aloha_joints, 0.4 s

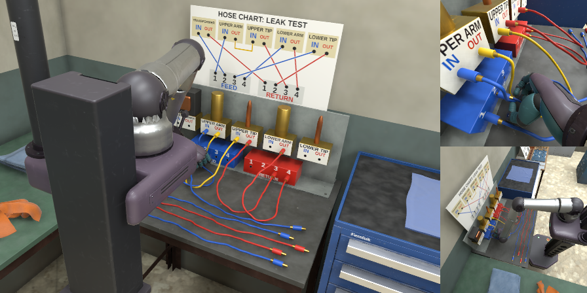R joints -13 89 23 70 79 -57 22, 625 149 28, 58 13 -81, 1 -99 -16, 9, tips 17 30 107, 18 64 108, 6 43 74, -10 40 67, -21 39 59. Torso joints 907. Base. Camera -553 -469 802, 80 36 -47, 44 -90 5
[-0.235, 1.559, 0.396, 1.221, 1.386, -0.993, 0.390, 0.09, 0.017, 0.030, 0.107, 0.018, 0.064, 0.108, 0.006, 0.043, 0.074, -0.010, 0.040, 0.067, -0.021, 0.039, 0.059, 0.907, 0.000, 0.000, 0.000]

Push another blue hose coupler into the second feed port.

[-0.238, 1.571, 0.399, 1.198, 1.396, -0.998, 0.380, 0.01, 0.018, 0.033, 0.105, 0.018, 0.057, 0.106, 0.006, 0.044, 0.073, -0.010, 0.040, 0.065, -0.021, 0.039, 0.059, 0.907, 0.000, 0.000, 0.000]
